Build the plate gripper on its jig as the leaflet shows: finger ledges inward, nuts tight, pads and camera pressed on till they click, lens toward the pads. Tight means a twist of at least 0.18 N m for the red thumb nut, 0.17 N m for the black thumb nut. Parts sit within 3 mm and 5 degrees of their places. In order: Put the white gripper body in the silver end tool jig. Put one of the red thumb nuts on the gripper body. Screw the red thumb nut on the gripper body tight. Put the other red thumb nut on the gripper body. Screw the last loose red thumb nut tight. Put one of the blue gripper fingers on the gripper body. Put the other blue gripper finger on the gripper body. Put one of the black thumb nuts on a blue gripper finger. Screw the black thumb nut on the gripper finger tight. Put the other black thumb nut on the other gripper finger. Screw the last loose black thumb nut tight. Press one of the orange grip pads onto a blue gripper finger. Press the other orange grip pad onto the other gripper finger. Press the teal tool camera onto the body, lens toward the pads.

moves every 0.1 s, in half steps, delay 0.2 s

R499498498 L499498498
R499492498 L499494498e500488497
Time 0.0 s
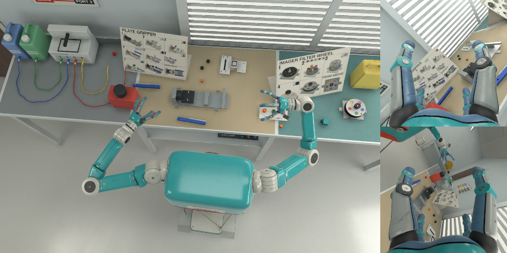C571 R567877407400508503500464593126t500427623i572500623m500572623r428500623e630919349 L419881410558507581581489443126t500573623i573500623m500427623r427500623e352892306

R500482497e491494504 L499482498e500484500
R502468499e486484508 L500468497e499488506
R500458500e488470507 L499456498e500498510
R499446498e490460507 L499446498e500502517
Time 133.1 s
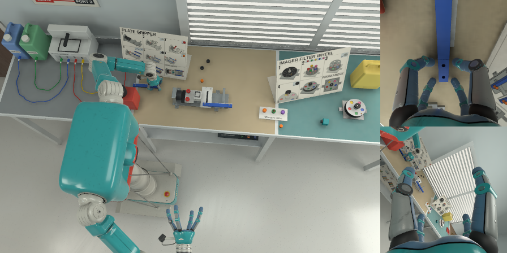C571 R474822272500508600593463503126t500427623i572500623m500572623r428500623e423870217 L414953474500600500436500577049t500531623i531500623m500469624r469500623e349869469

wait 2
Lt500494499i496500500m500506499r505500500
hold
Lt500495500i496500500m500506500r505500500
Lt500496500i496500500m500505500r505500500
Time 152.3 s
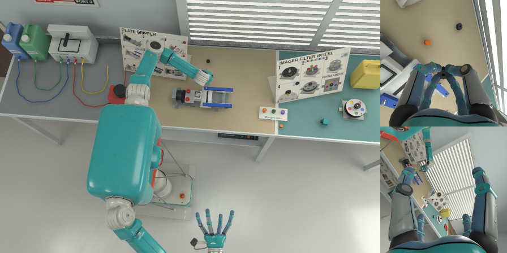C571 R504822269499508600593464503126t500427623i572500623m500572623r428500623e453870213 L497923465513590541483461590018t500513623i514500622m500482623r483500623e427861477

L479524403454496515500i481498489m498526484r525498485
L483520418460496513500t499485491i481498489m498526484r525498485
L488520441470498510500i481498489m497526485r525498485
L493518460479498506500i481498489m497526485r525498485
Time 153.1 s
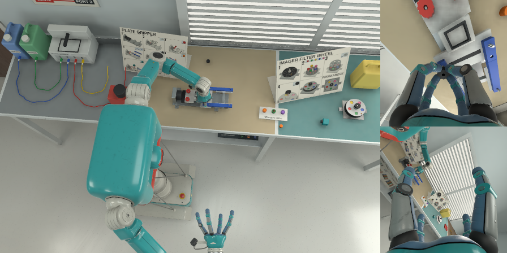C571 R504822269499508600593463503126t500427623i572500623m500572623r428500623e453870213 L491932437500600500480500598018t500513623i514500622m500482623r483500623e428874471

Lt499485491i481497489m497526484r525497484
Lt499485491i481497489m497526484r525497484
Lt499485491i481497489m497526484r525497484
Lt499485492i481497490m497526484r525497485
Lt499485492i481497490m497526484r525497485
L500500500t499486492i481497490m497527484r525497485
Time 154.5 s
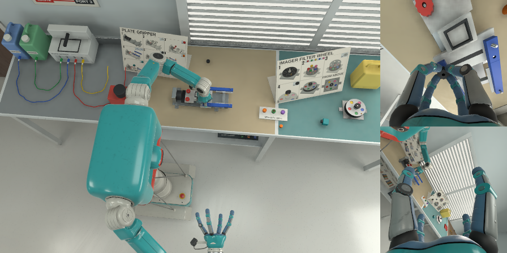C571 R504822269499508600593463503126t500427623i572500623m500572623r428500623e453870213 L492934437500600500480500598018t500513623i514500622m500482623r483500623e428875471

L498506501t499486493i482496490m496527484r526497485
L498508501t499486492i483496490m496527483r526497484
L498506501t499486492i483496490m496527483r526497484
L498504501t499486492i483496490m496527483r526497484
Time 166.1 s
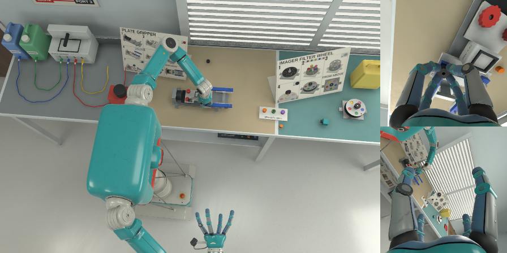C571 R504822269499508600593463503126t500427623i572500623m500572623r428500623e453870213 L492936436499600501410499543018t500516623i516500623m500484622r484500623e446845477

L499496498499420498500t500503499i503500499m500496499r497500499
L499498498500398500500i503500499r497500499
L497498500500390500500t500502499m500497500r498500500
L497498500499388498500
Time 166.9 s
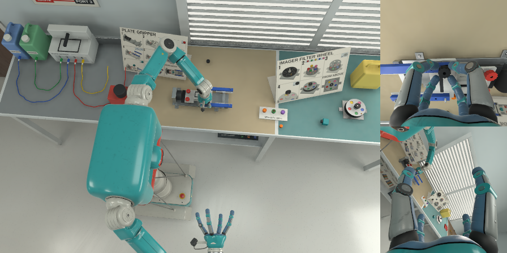C571 R504822269499508600593463503126t500427623i572500623m500572623r428500623e453870213 L493936436500600500435500424029t500522622i521500622m500479622r479500623e443850477

L497498500499386498500m500499500
L497498500499388498500
L498498501499388498500
L500498500499388498500
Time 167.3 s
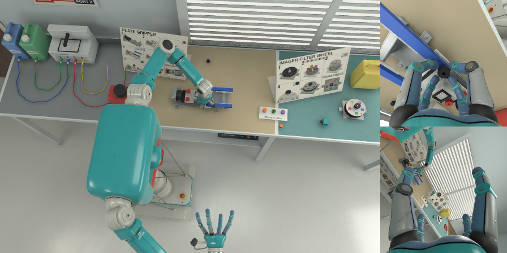C571 R504822269499508600593463503126t500427623i572500623m500572623r428500623e453870213 L492936436500600500514500401031t500523623i522500623m500478623r477500624e441853477

L498498501500388500500
L498498501500388500500
L497498500499388498500
L498498501499386498500
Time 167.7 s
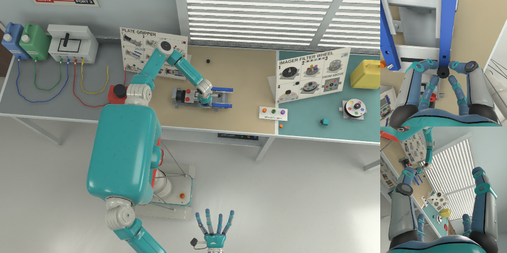C571 R504822269499508600593464503126t500427623i572500623m500572623r428500623e453870213 L492936436500600500583500444032t500523623i522500623m500478623r477500624e438857477

L499498498499388498500
L500498500500388500500
L500496500500388500500
L498498501499386498500
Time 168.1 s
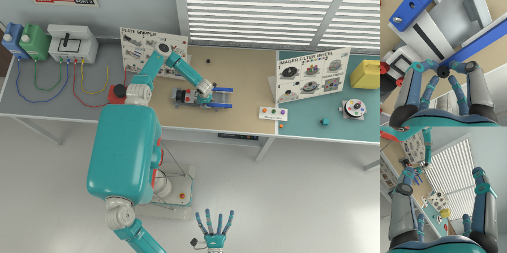C571 R504822269499508600593463503126t500427623i572500623m500572623r428500623e453870213 L492936436501600500597499524032t500523623i522500623m500478623r477500624e435862476

L497498500499388498500
L497498500500388500500
L500498500500388500500
L500498500499388498500
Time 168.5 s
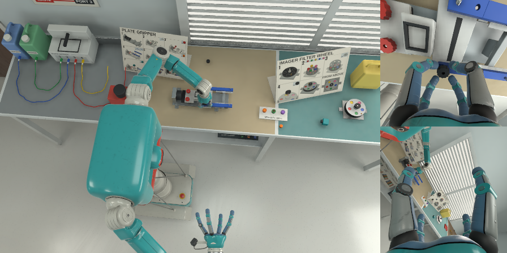C571 R504822269499508600593463503126t500427623i572500623m500572623r428500623e453870213 L492936436500600500546500589032t500523623i522500623m500478623r477500624e432869473

L497498500499388498500
L497498500500392500500
L498498501500412500500
L498498501500436500500
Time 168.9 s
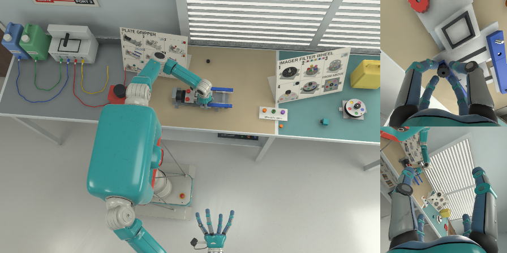C571 R504822269499508600593463503126t500427623i572500623m500572623r428500623e453870213 L492936436500600500465500594032t500523623i522500623m500478623r477500624e429877469

L500498500500466500500
L499498498500488500500
hold
hold
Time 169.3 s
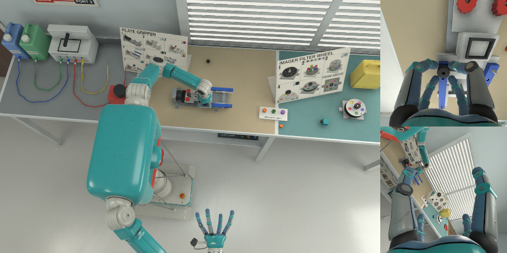C571 R504822269499508600593463503126t500427623i572500623m500572623r428500623e453870213 L492936436500600500431499573032t500523623i522500623m500478623r477500624e428880467

L498498501500506500500t500496500i496500500m500504500r505500500
L498496501500514500500t500495500i495500500r506500500
L500496500500532500500t500495500i495500500m500504500r506500499
L500498500500552500500t500495500i495500500m500505500r506500499
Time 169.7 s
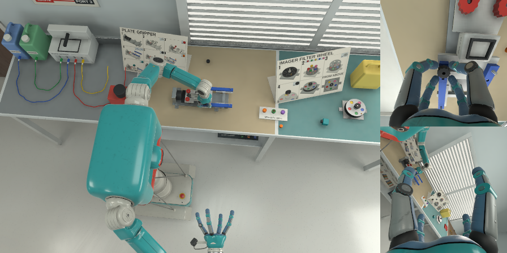C571 R504822269499508600593463503126t500427623i572500623m500572623r428500623e453870213 L492936436500600501433499575028t500521623i521500623m500479623r479500624e428879468

L500498500500578500500t500495500i495500500r506500500
L500498500500600500500t500500499i499500500m500505500r501500500
L499498498500608500500t500495498i493500497m500506498r506500497
L499498498500610500500t500489494i484500491m500514492r516500491
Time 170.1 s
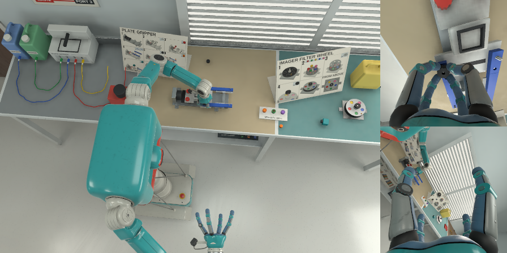C571 R504822269499508600593463503126t500427623i572500623m500572623r428500623e453870213 L492936436500600501475499597020t500517624i517500624m500483624r484500624e430873471

L500498500500612500500t500483490i476500485m500522486r524500485
L500496500500612500500t500483490i476500485m500522486r524500485
L500496500502614499500
L500496500502612499500
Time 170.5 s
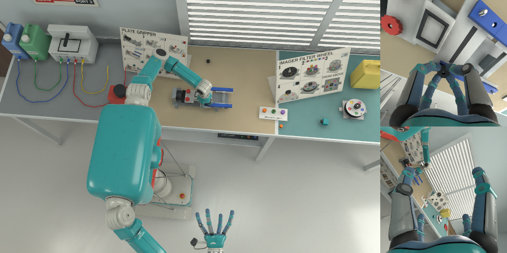C571 R504822269499508600593464503126t500427623i572500623m500572623r428500623e453870213 L492936436500600500554500584017t500515623i516500623m500484623r485500623e434866475

L500496500501612502500t500484491
L500496500501612502500
L500496500500610500500
L500496500500614500500
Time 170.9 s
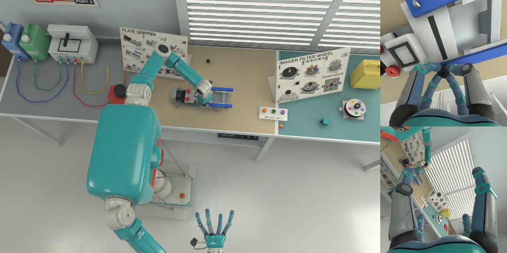C571 R504822269499508600593463503126t500427623i572500623m500572623r428500623e453870213 L492936436500600500599500516017t500515623i516500623m500484622r485500623e437860476

L500496500500612500500
L500496500502612499500
L502496499502612499500
L502496499501612502500
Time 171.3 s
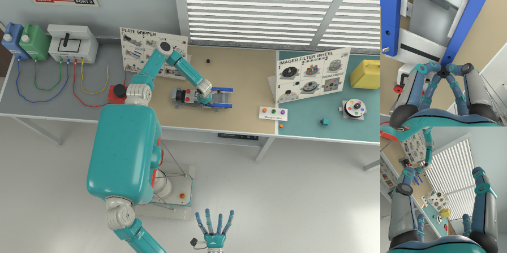C571 R504822269499508600593463503126t500427623i572500623m500572623r428500623e453870213 L492936436500600499578500437017t500515623i516500623m500484623r485500623e439855477

L502496499501610502500
L502496499500612500500
L502496499500614500500
L502496499500612500500
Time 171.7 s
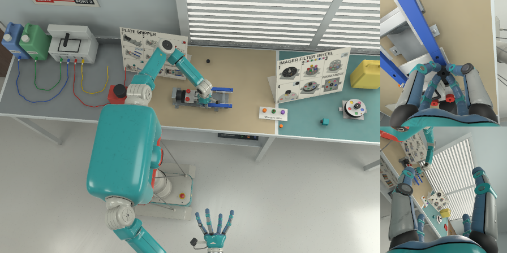C571 R504822269499508600593463503126t500427623i572500623m500572623r428500623e453870213 L492936436499600500506500400017t500515623i516500623m500484623r485500623e442851477

L502496499500612500500
L502496499500612500500
L502496499500610500500
L502496499502612499500
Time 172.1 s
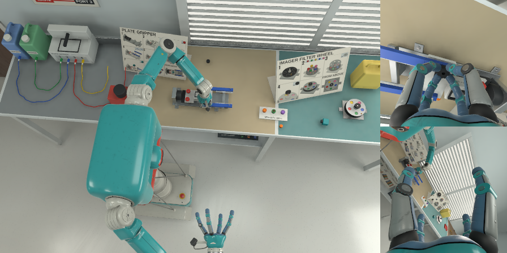C571 R504822269499508600593463503126t500427623i572500623m500572623r428500623e453870213 L492937436499600500429499429017t500515623i516500623m500485622r485500623e444848477

L502496499502612499500
L502496499501608502500
L502496499501590502500
L500496497500566500500
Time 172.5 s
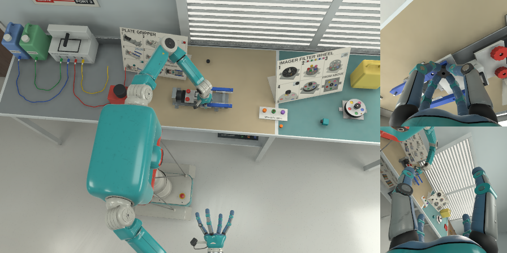C571 R504822269499508600593463503126t500427623i572500623m500572623r428500623e453870213 L492937436500600500400500505017t500515623i516500623m500485622r485500623e446846477

L500494497500538500500
hold
hold
L500496497499500498500
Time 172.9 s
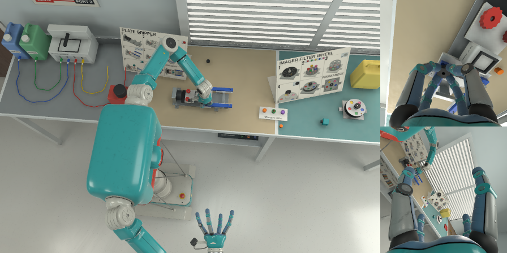C571 R504822269499508600593463503126t500427623i572500623m500572623r428500623e453870213 L492936436499600501411499545017t500515623i516500623m500485622r485500623e446845477

hold
hold
L500494497500494500500t500488494i482501491m500517491r518501490
L500494497500484500500t500496498i494500497m500506497r506500497
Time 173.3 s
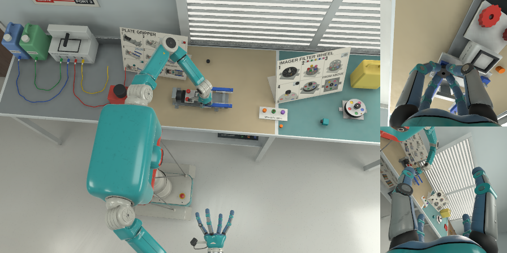C571 R504822269499508600593463503126t500427623i572500623m500572623r428500623e453870213 L492937436499600500411499545017t500515623i516500623m500485622r485500623e446845477

L500496497499468498500t500501500i501500500m500499500r499500500
L500496497499448498500t500502500i502500500m500498500r498500500
L500496497500422500500t500503500i503500500m500497500r497500500
L499498498500398500500t500503500i504500500m500496500r497500500
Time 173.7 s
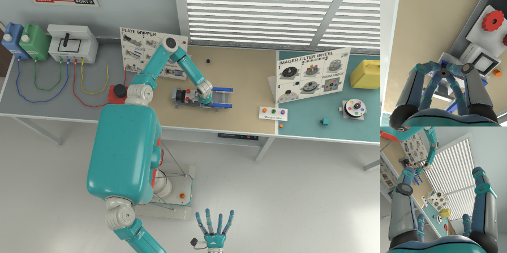C571 R504822269499508600593463503126t500427623i572500623m500572623r428500623e453870213 L492936436500600500404500530021t500517623i517500623m500483623r483500623e446846477

L497498500499388498500t500503499i504500500m500496500r495500499
L498498501499388498500m500496500
L497498502500388500500r497500500
L498498501500388500500t500501500i501500500r499500500
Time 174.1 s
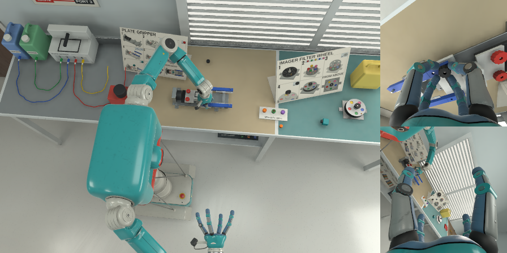C571 R504822269499508600593464503126t500427623i572500623m500572623r428500623e453870213 L493936436500600500410500457029t500522623i521500623m500480623r479500623e444848477

L498498501499386498500
L498498501499386498500
L497498500499388498500
L497498500499388498500
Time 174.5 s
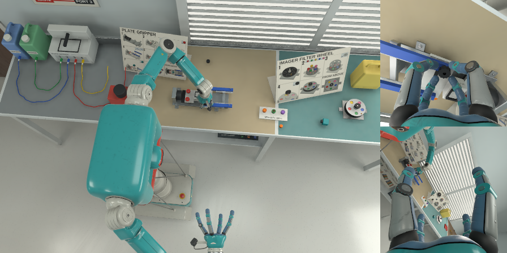C571 R504822269499508600593464503126t500427623i572500623m500572623r428500623e453870213 L493936436500600500472500404032t500523623i522500623m500478623r477500623e442851477

L499498498499388498500
L498498501500388500500
L498498501500388500500
L498496501499388498500
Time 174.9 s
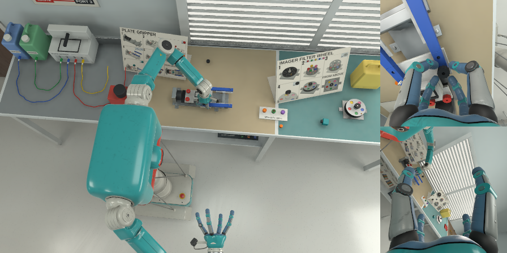C571 R504822269499508600593463503126t500427623i572500623m500572623r428500623e453870213 L493936436500600500553499415032t500523623i522500623m500477623r477500623e440854477

L499498498499388498500
L500498500499388498500
L498498501499388498500
L498498501500386500500
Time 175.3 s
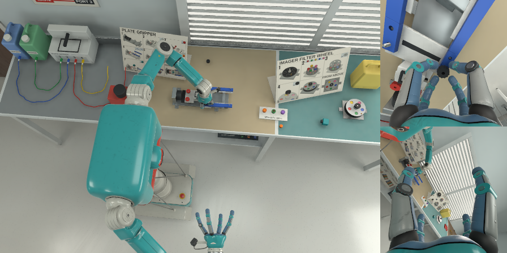C571 R504822269499508600593463503126t500427623i572500623m500572623r428500623e453870213 L492936436500600500598500483032t500523623i522500623m500477623r477500623e437859476

L499498498500388500500
L497498500499388498500
L497498500499388498500
L498498501500388500500
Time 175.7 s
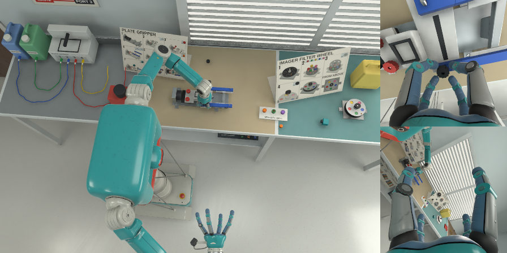C571 R504822269499508600593464503126t500427623i572500623m500572623r428500623e453870213 L492936436500600500579500562032t500523623i522500623m500477623r477500623e434865475

L500498500500390500500
L500498500499388498500
L497498500499386498500
L498498501500392500500
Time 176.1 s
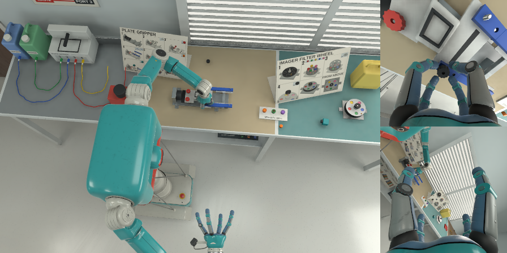C571 R504822269499508600593464503126t500427623i572500623m500572623r428500623e453870213 L493936436500600501506499600032t500523623i522500623m500477623r477500623e431872472

L500496500500410500500
L499498498500436500500
L497498500500466500500
hold
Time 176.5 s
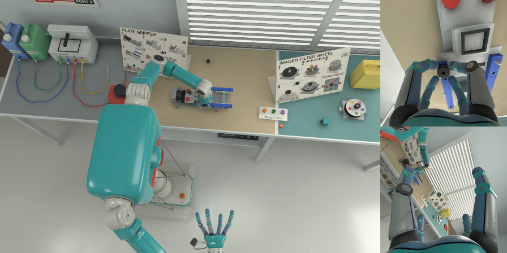C571 R504822269499508600593463503126t500427623i572500623m500572623r428500623e453870213 L493936436500600501438499579032t500523623i522500623m500477623r477500623e428879468

hold
hold
L500498500500506500500t500496500i495500500m500504500r504500500
L500498500500514500500
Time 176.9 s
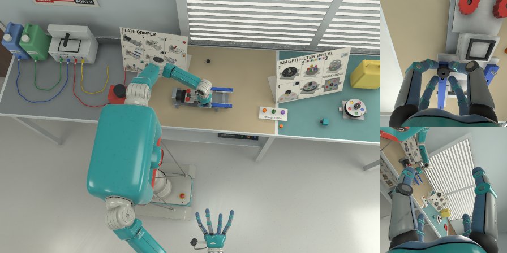C571 R504822269499508600593463503126t500427623i572500623m500572623r428500623e453870213 L492936436499600501431499573032t500523623i522500623m500477623r477500623e428879468

L500496500500532500500t500496500i495500500m500504500
L500496500500552500500t500496500i495500500m500504500r504500500
L500498500500574500500t500496501i495500500m500504501r504500501
L500498500500590500500t500496500i499500499m500504500r504500500
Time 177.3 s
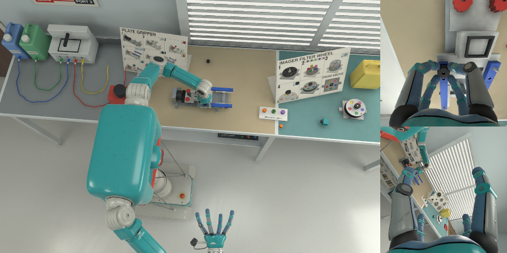C571 R504822269499508600593463503126t500427623i572500623m500572623r428500623e453870213 L492936436499600501445499584024t500518623i518500623m500481623r481500623e429877469

L500498500500598500500t500501500i500500499m500505500r505500500
L500498500500600500500t500493497i489500495m500509496r509500496
L500498500500600500500t500488494i481500491m500516491r515500492
L498498501500600500500t500486493i479500490m500517490r516500491
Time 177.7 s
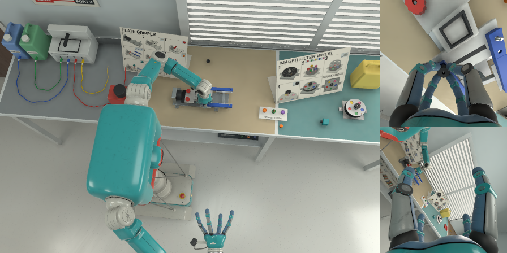C571 R504822269499508600593463503126t500427623i572500623m500572623r428500623e453870213 L493936436500600501509499600021t500518624i518500623m500484624r484500624e432870473

L500498500500600500500
L500496500500600500500i480500489m500517490r516500490
L500496500500600500500t500488494i481500490m500516491r515500491
L500496500502600499500
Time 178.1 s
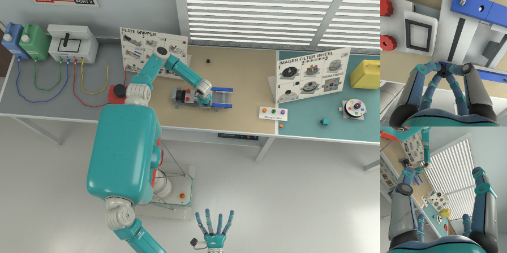C571 R504822269499508600593463503126t500427623i572500623m500572623r428500623e453870213 L492936436500600500574500567018t500516623i516500623m500485623r485500623e435863475

L500496500502602499500
L500496500500598500500t500487493i480500489m501518490r516500491
L502496499501592502500t500488494i481500490m501516491r515500492
L502496499501586502500t500487493i479500488m501519489r518500490
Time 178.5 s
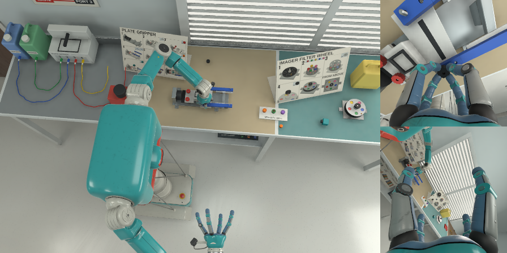C571 R504822269499508600593463503126t500427623i572500623m500572623r428500623e453870213 L492936436501600500600499498018t500516623i516500623m500485623r485500622e437858477

L502496499500576500500t500485492i477500487m501521488r520500489
L500496500500566500500t500484491i475500485m501523486r522500487
L502496499500560500500m501523485
L502496499500558500500m501523485
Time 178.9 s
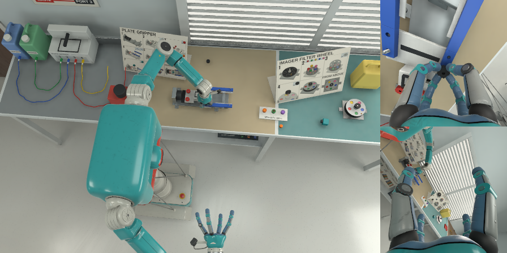C571 R504822269499508600593463503126t500427623i572500623m500572623r428500623e453870213 L492937436500600500581500441018t500515623i516500623m500484623r485500622e439855477

L502496499500560500500m501523485
L502496499500560500500
L502496499500558500500
L502496499500560500500
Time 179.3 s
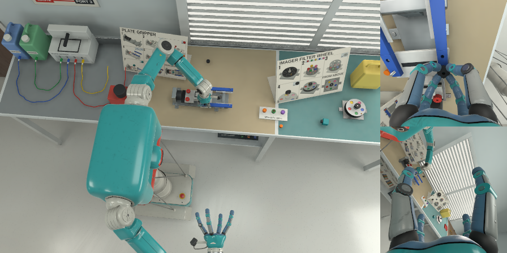C571 R504822269499508600593463503126t500427623i572500623m500572623r428500623e453870213 L492937436500600500548500412017t500515623i515500623m500485623r485500622e441853477

L502496499500560500500
L502496499500558500500
L500496497500544500500
L500498500500498500500
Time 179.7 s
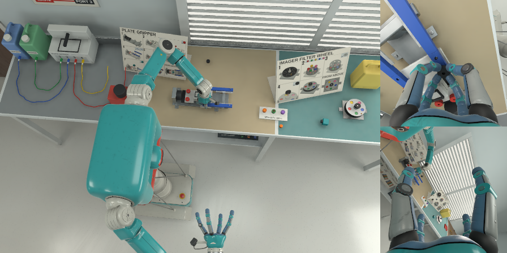C571 R504822269499508600593463503126t500427623i572500623m500572623r428500623e453870213 L492937436500600500506500400017t500516623i515500623m500485623r484500622e442851477

hold
Lm501523486
hold
hold
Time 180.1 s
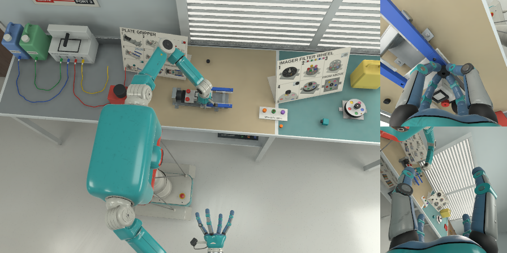C571 R504822269499508600593463503126t500427623i572500623m500572623r428500623e453870213 L492937436500600500502500400017t500516623i515500623m500485623r485500622e442851477

L500498500500528500500
L500498500500552500500
L500498500500540500500m501523486
Lm501523486
Lm501523486
